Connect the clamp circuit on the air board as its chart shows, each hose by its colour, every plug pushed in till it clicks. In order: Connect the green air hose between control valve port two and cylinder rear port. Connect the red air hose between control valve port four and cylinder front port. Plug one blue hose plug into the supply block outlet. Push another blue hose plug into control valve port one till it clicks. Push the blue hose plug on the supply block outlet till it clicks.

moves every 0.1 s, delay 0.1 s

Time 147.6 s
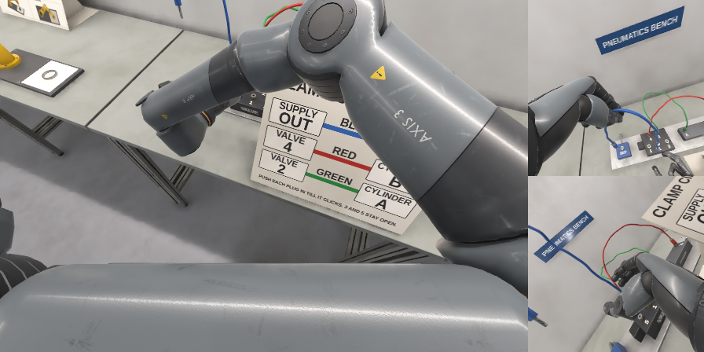C562 R476583372485504599599495515043t517517623i526576624m506576625r487540567e522532304 L464511392533594493475502403000t516457624i524449625m506454624r486457557e417518302 E500562

hold
hold
hold
hold
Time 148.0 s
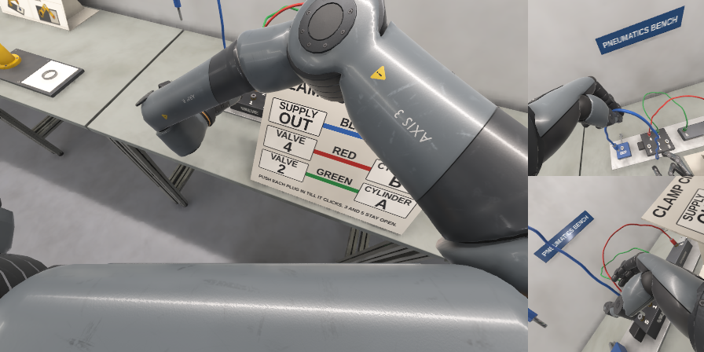C562 R476583372485504599599495515043t517517623i526576624m506576625r487540567e522532304 L464511392533594493475502403000t516457624i524449625m506454624r486457557e417518302 E500562

hold
hold
hold
hold
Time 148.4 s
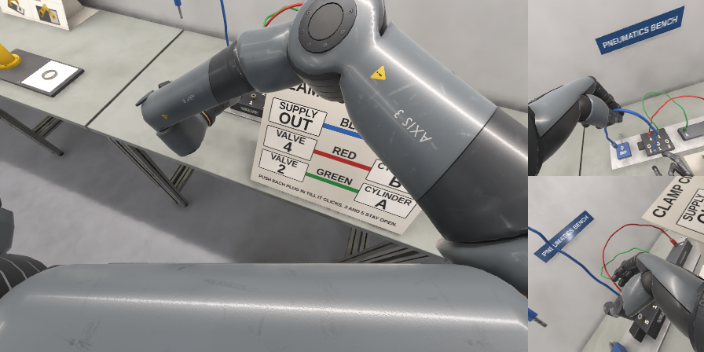C562 R476583372485504599599495515043t517517623i526576624m506576625r487540567e522532304 L464511392533594493475502403000t516457624i524449625m506454624r486457557e417518302 E500562

hold
hold
hold
hold
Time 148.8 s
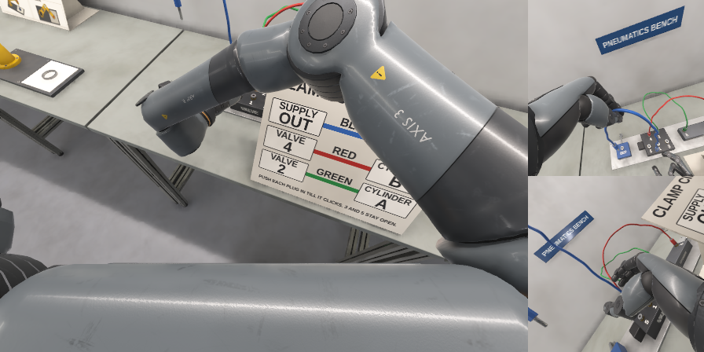C562 R476583372485504599599495515043t517517623i526576624m506576625r487540567e522532304 L464511392533594493475502403000t516457624i524449625m506454624r486457557e417518302 E500562

hold
hold
hold
hold
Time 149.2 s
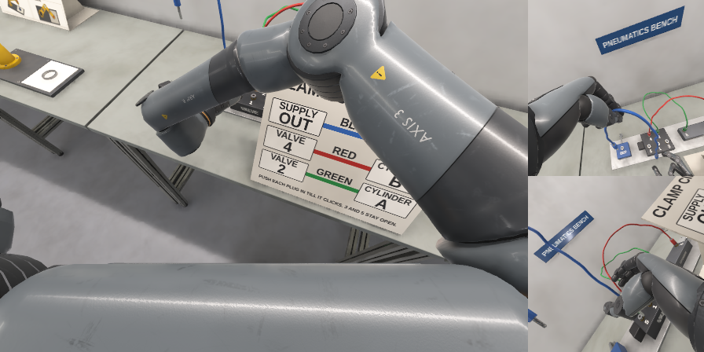C562 R476583372485504599599495515043t517517623i526576624m506576625r487540567e522532304 L464511392533594493475502403000t516457624i524449625m506454624r486457557e417518302 E500562

hold
hold
hold
hold
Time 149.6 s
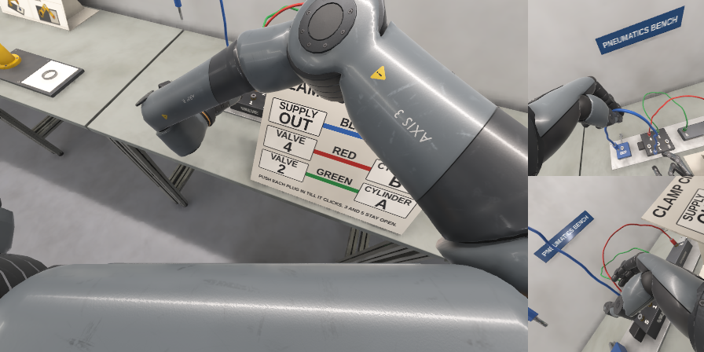C562 R476583372485504599599495515043t517517623i526576624m506576625r487540567e522532304 L464511392533594493475502403000t516457624i524449625m506454624r486457557e417518302 E500562

hold
hold
hold
hold
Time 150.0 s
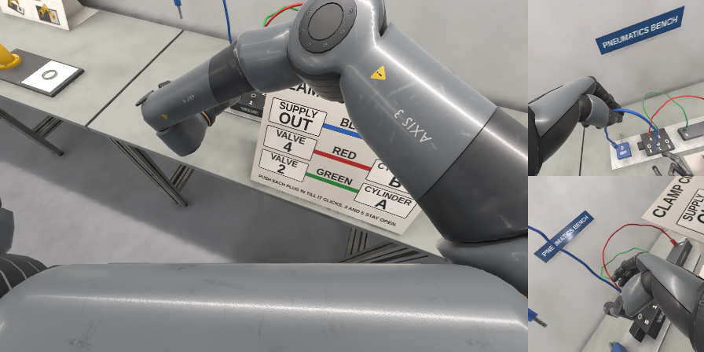C562 R476583372485504599599495515043t517517623i526576624m506576625r487540567e522532304 L464511392533594493475502403000t516457624i524449625m506454624r486457557e417518302 E500562

hold
hold
hold
hold
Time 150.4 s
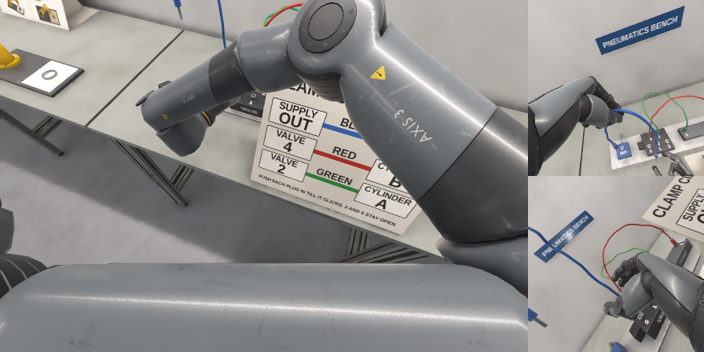C562 R476583372485504599599495515043t517517623i526576624m506576625r487540567e522532304 L464511392533594493475502403000t516457624i524449625m506454624r486457557e417518302 E500562

hold
hold
hold
hold
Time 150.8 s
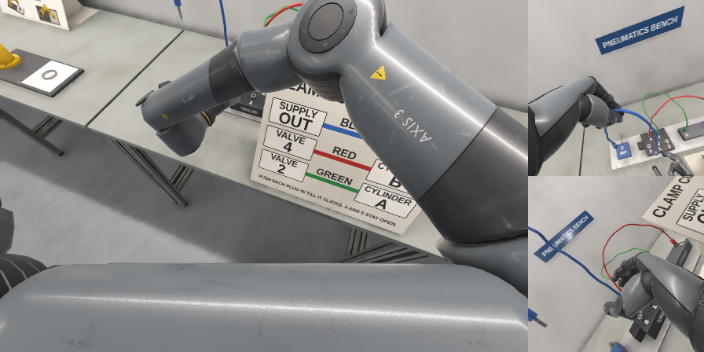C562 R476583372485504599599495515043t517517623i526576624m506576625r487540567e522532304 L464511392533594493475502403000t516457624i524449625m506454624r486457557e417518302 E500562

hold
hold
hold
hold
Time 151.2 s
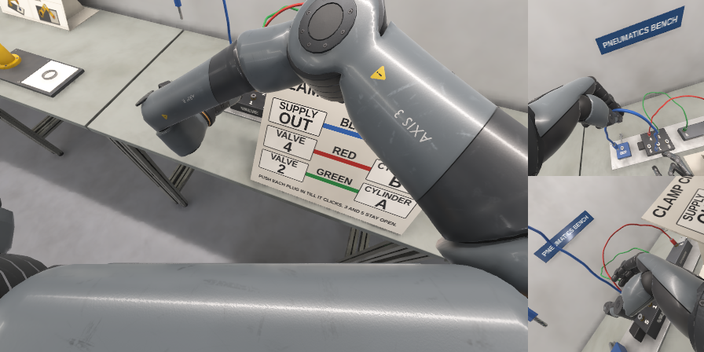C562 R476583372485504599599495515043t517517623i526576624m506576625r487540567e522532304 L464511392533594493475502403000t516457624i524449625m506454624r486457557e417518302 E500562

hold
hold
hold
hold
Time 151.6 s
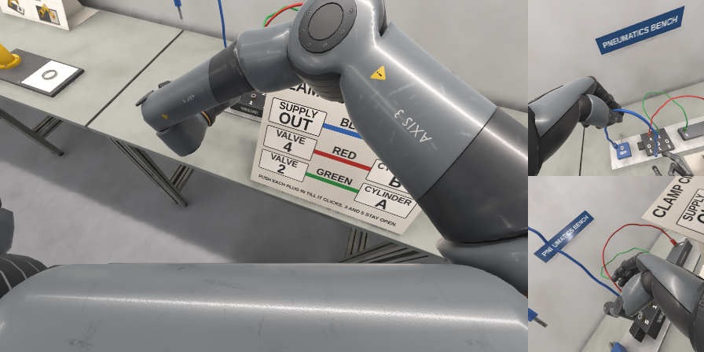C562 R476583372485504599599495515043t517517623i526576624m506576625r487540567e522532304 L464511392533594493475502403000t516457624i524449625m506454624r486457557e417518302 E500562

hold
hold
hold
hold
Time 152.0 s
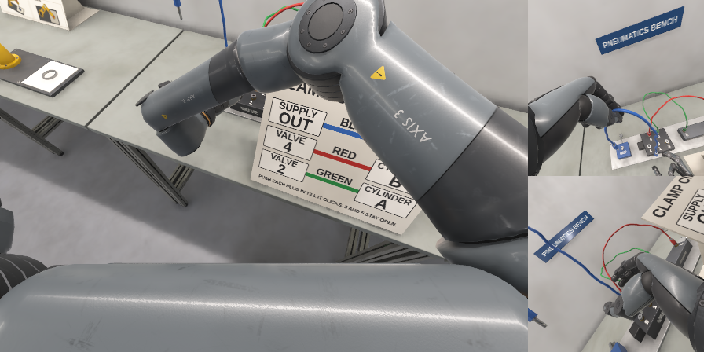C562 R476583372485504599599495515043t517517623i526576624m506576625r487540567e522532304 L464511392533594493475502403000t516457624i524449625m506454624r486457557e417518302 E500562

hold
hold
hold
hold
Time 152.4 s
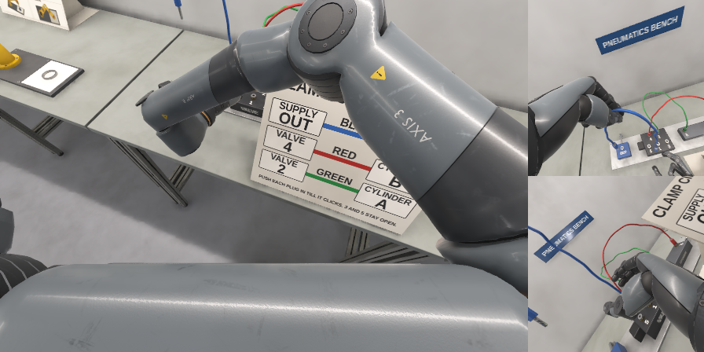C562 R476583372485504599599495515043t517517623i526576624m506576625r487540567e522532304 L464511392533594493475502403000t516457624i524449625m506454624r486457557e417518302 E500562

hold
hold
hold
hold
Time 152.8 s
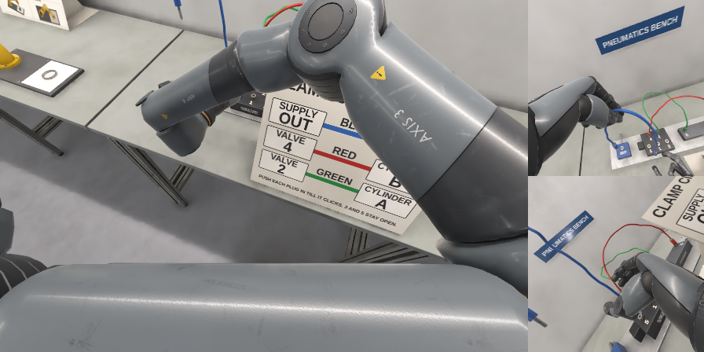C562 R476583372485504599599495515043t517517623i526576624m506576625r487540567e522532304 L464511392533594493475502403000t516457624i524449625m506454624r486457557e417518302 E500562

hold
hold
hold
hold
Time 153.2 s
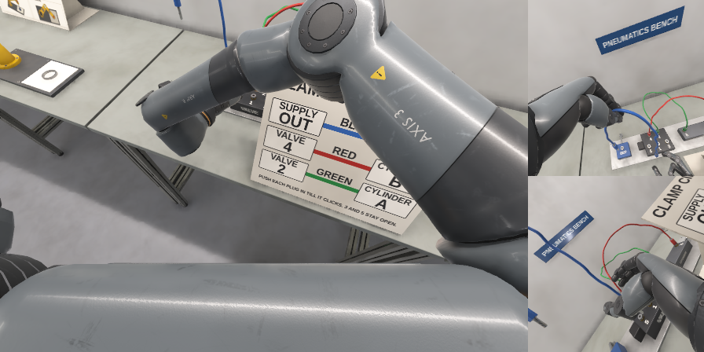C562 R476583372485504599599495515043t517517623i526576624m506576625r487540567e522532304 L464511392533594493475502403000t516457624i524449625m506454624r486457557e417518302 E500562

hold
hold
hold
hold
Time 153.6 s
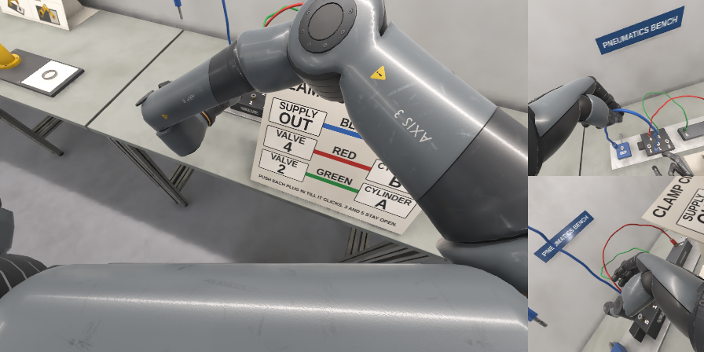C562 R476583372485504599599495515043t517517623i526576624m506576625r487540567e522532304 L464511392533594493475502403000t516457624i524449625m506454624r486457557e417518302 E500562

hold
hold
hold
hold
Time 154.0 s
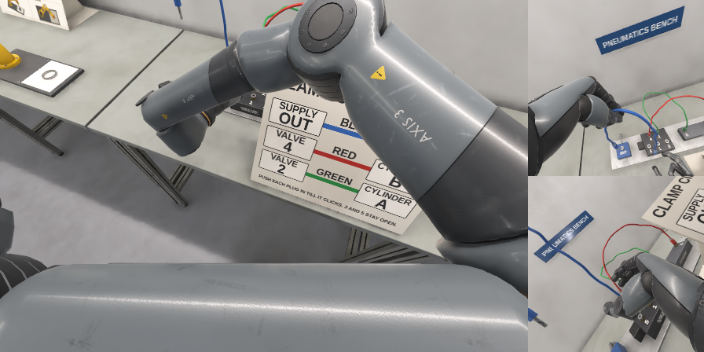C562 R476583372485504599599495515043t517517623i526576624m506576625r487540567e522532304 L464511392533594493475502403000t516457624i524449625m506454624r486457557e417518302 E500562

hold
hold
hold
hold
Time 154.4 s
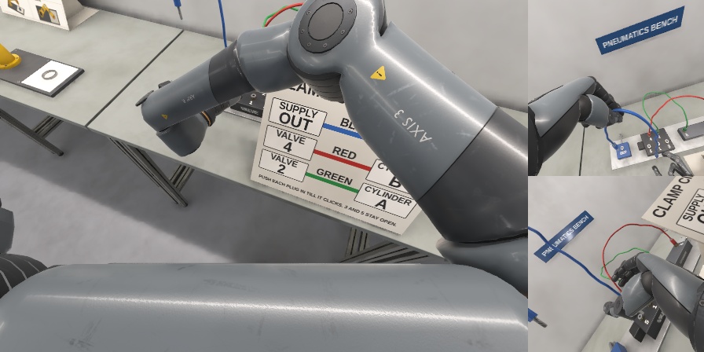C562 R476583372485504599599495515043t517517623i526576624m506576625r487540567e522532304 L464511392533594493475502403000t516457624i524449625m506454624r486457557e417518302 E500562

hold
hold
hold
hold
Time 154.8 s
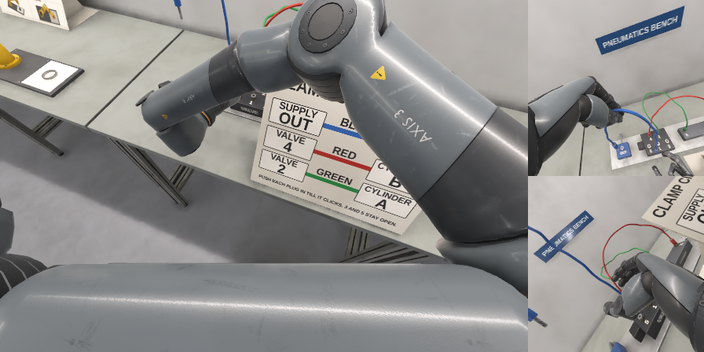C562 R476583372485504599599495515043t517517623i526576624m506576625r487540567e522532304 L464511392533594493475502403000t516457624i524449625m506454624r486457557e417518302 E500562

hold
hold
hold
hold
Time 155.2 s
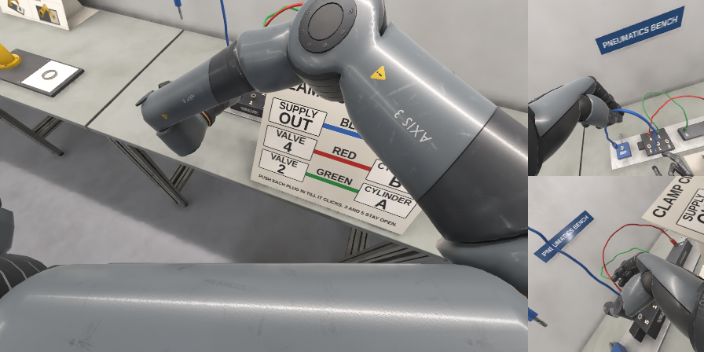C562 R476583372485504599599495515043t517517623i526576624m506576625r487540567e522532304 L464511392533594493475502403000t516457624i524449625m506454624r486457557e417518302 E500562

hold
hold
hold
hold
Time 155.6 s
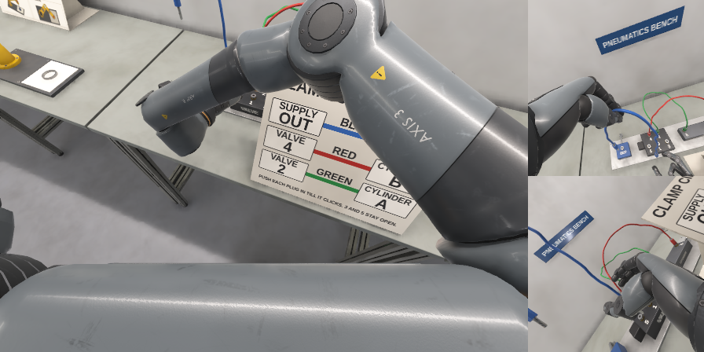C562 R476583372485504599599495515043t517517623i526576624m506576625r487540567e522532304 L464511392533594493475502403000t516457624i524449625m506454624r486457557e417518302 E500562

hold
hold
hold
hold
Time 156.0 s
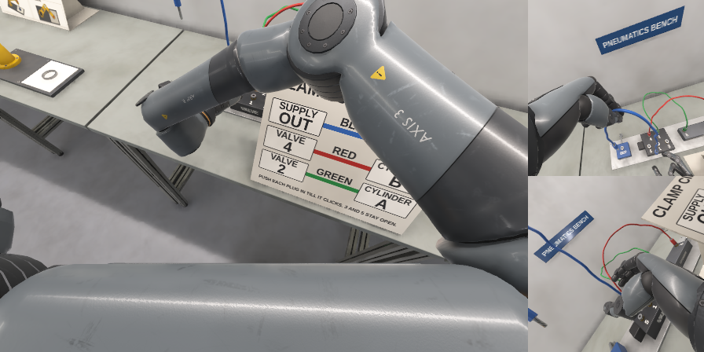C562 R476583372485504599599495515043t517517623i526576624m506576625r487540567e522532304 L464511392533594493475502403000t516457624i524449625m506454624r486457557e417518302 E500562

hold
hold
hold
hold
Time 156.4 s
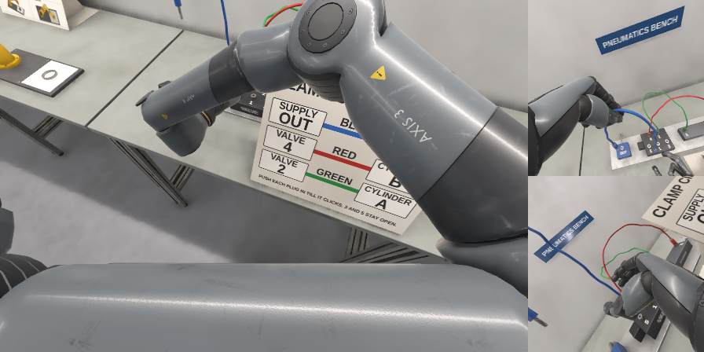C562 R476583372485504599599495515043t517517623i526576624m506576625r487540567e522532304 L464511392533594493475502403000t516457624i524449625m506454624r486457557e417518302 E500562

hold
hold
hold
hold
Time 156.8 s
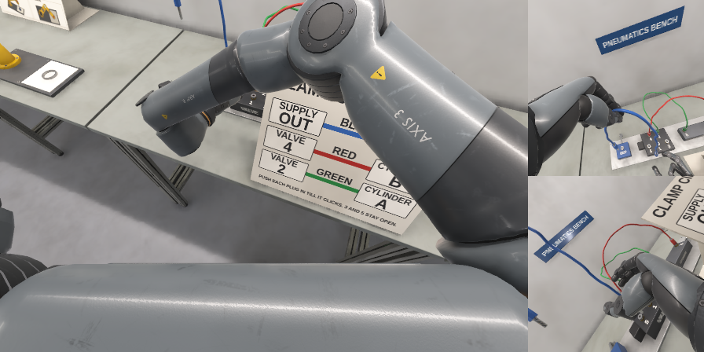C562 R476583372485504599599495515043t517517623i526576624m506576625r487540567e522532304 L464511392533594493475502403000t516457624i524449625m506454624r486457557e417518302 E500562

hold
hold
hold
hold
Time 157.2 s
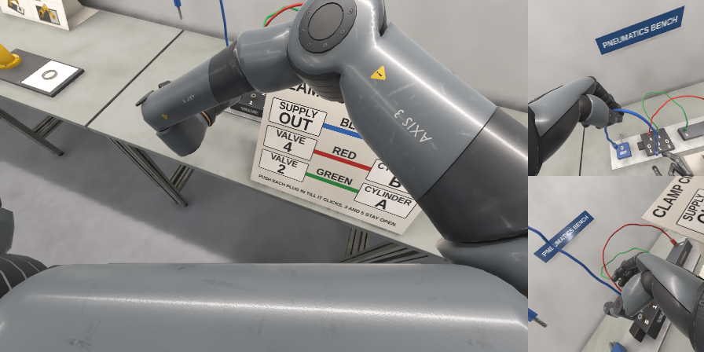C562 R476583372485504599599495515043t517517623i526576624m506576625r487540567e522532304 L464511392533594493475502403000t516457624i524449625m506454624r486457557e417518302 E500562

hold
hold
hold
hold
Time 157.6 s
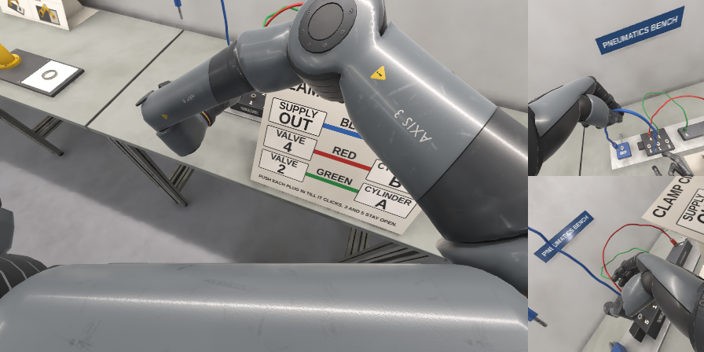C562 R476583372485504599599495515043t517517623i526576624m506576625r487540567e522532304 L464511392533594493475502403000t516457624i524449625m506454624r486457557e417518302 E500562

hold
hold
hold
hold
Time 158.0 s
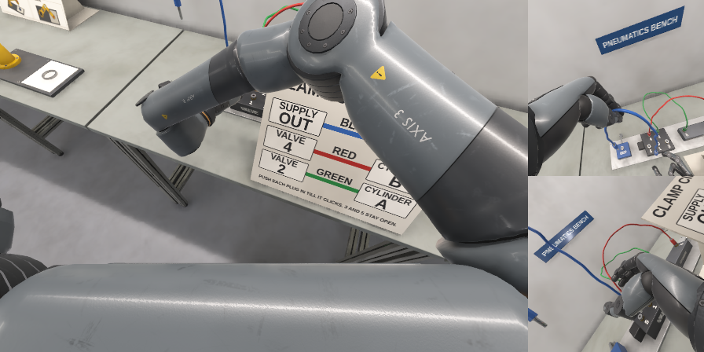C562 R476583372485504599599495515043t517517623i526576624m506576625r487540567e522532304 L464511392533594493475502403000t516457624i524449625m506454624r486457557e417518302 E500562

hold
R502506501
R504512502e503512503
R506517504500501500500e506520505
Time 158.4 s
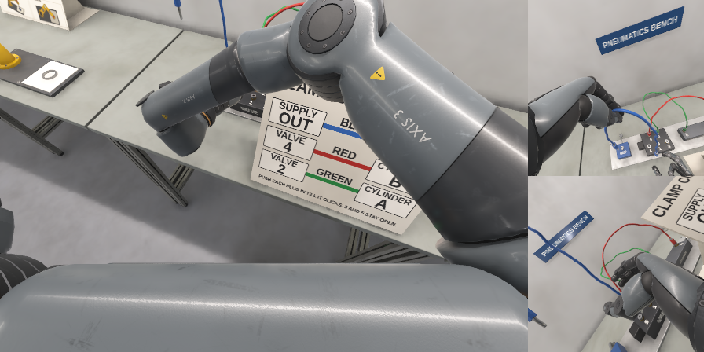C562 R477584372486504599599495515043t517517623i526576624m506576625r487540567e522533304 L464511392533594493475502403000t516457624i524449625m506454624r486457557e417518302 E500562

R508519505500502500500e509523506
R508521506e509523504
R507520507500501500500e506524502
R504517510500501500500e504522500
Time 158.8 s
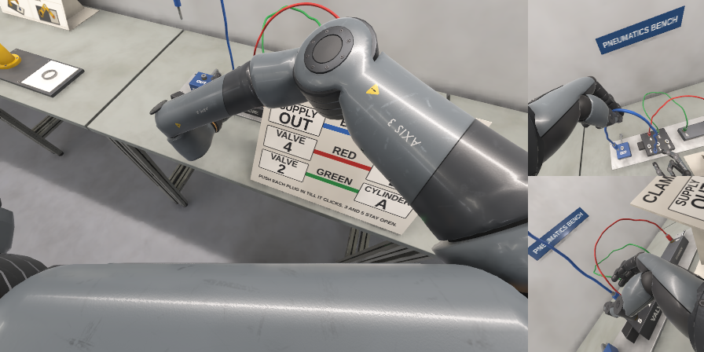C562 R480594375488504599599495513043t517517623i526576624m506576625r487540567e526545306 L464511392533594493475502403000t516457624i524449625m506454624r486457557e417518302 E500562

R501513512e502520499
R499508510e502516499
R499505507e501511499
R500502504e499504499
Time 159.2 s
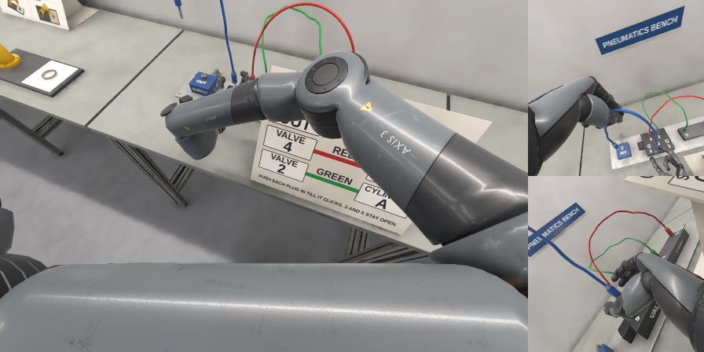C562 R481599379489505599599495512043t517517623i526576624m506576625r487540567e526551306 L464511392533594493475502403000t516457624i524449625m506454624r486457557e417518302 E500562

Re499501500
hold
R500500499
hold
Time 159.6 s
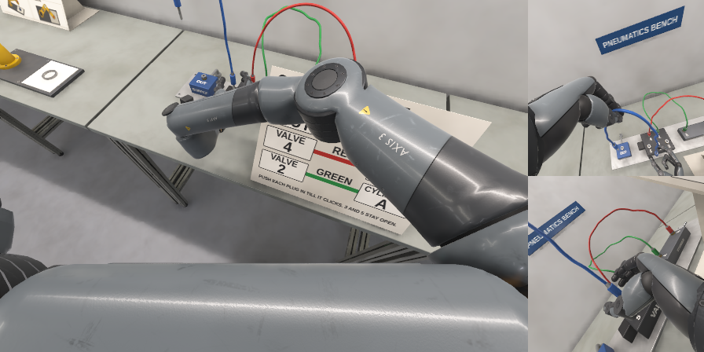C562 R481600380489505599599494512043t517517623i526576624m506576625r487540567e526552306 L464511392533594493475502403000t516457624i524449625m506454624r486457557e417518302 E500562

hold
hold
hold
hold
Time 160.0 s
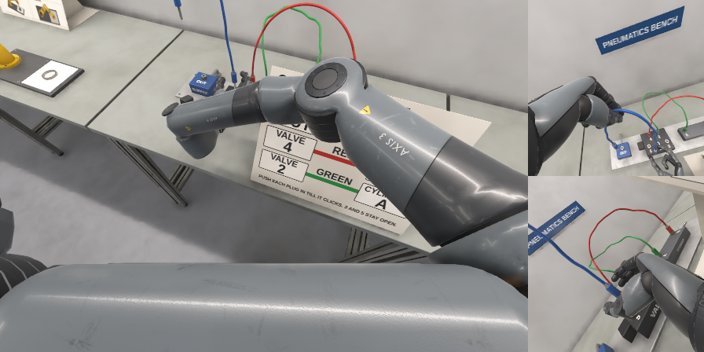C562 R481600380488505599599495512043t517517623i526576624m506576625r487540567e526552306 L464511392533594493475502403000t516457624i524449625m506454624r486457557e417518302 E500562

hold
hold
hold
hold
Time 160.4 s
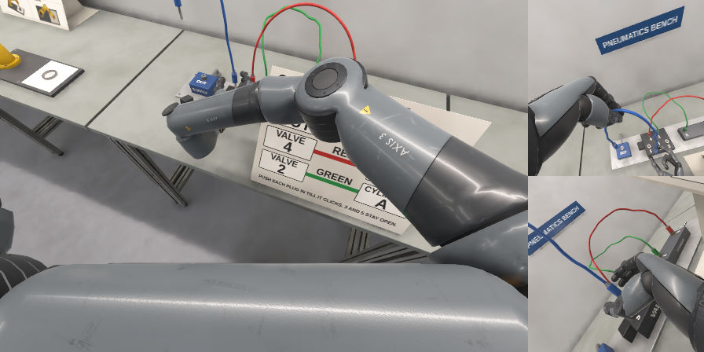C562 R481600380488505599599495512043t517517623i526576624m506576625r487540567e526552306 L464511392533594493475502403000t516457624i524449625m506454624r486457557e417518302 E500562

hold
hold
hold
hold
